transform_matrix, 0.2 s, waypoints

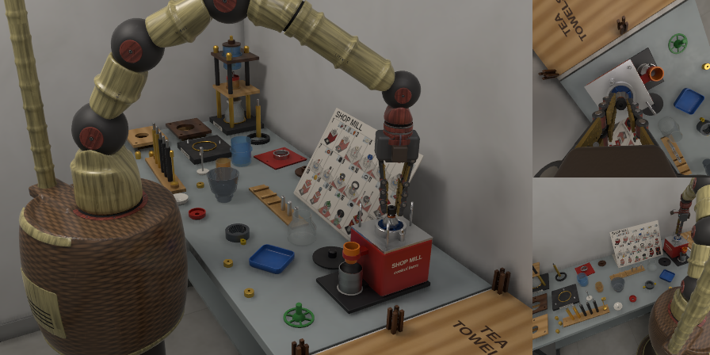R 452 -537 214, 0 0 -100, -67 74 0, 21. Camera -686 -1222 907, 65 62 -43, 69 -73 -2
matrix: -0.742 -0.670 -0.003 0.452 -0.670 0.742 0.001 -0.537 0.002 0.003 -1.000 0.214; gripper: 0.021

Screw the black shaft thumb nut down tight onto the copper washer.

matrix: -0.970 -0.243 -0.003 0.452 -0.243 0.970 0.003 -0.537 0.002 0.004 -1.000 0.214; gripper: 0.017
